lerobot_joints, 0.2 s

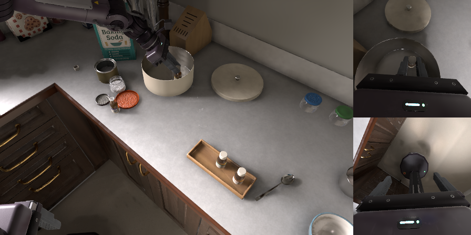R joints 157 13 -112 122 -46 52 -153, 308 15 271, 0 0 -100, 0 -100 0, 110. L joints -22 102 -8 73 -22 28 88, 529 634 83, 62 -11 -78, -16 -99 1, 20. Torso joints 776. Camera 498 -16 645, 3 60 -80, 100 -6 -1
{"right_j1.pos": 156.6, "right_j2.pos": 12.9, "right_j3.pos": -112.0, "right_j4.pos": 121.5, "right_j5.pos": -45.8, "right_j6.pos": 51.6, "right_j7.pos": -153.0, "right_grip.pos": 100, "left_j1.pos": -21.9, "left_j2.pos": 102.4, "left_j3.pos": -8.4, "left_j4.pos": 73.4, "left_j5.pos": -21.5, "left_j6.pos": 27.7, "left_j7.pos": 87.7, "left_grip.pos": 18, "t1.pos": 775.7}

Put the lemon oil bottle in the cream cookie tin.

{"right_j1.pos": 156.8, "right_j2.pos": 13.0, "right_j3.pos": -111.9, "right_j4.pos": 121.6, "right_j5.pos": -45.9, "right_j6.pos": 51.8, "right_j7.pos": -153.0, "right_grip.pos": 100, "left_j1.pos": -26.3, "left_j2.pos": 101.7, "left_j3.pos": -5.7, "left_j4.pos": 72.9, "left_j5.pos": -19.5, "left_j6.pos": 27.1, "left_j7.pos": 88.0, "left_grip.pos": 0, "t1.pos": 774.3}
